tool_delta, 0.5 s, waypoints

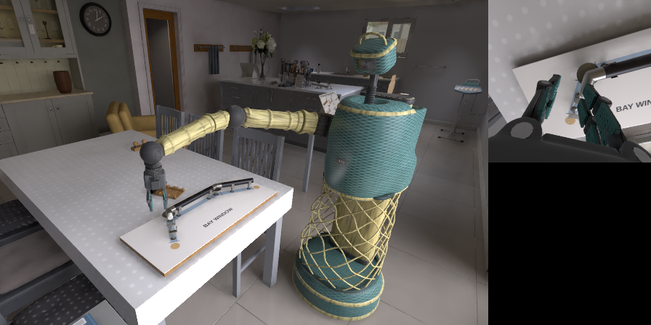R -345 612 939, -1 100 0, 94 0 33, 42. Base. Camera 1483, 1 40 91, 100 -2 0

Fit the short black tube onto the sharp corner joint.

R690478505499499548500 B500500500
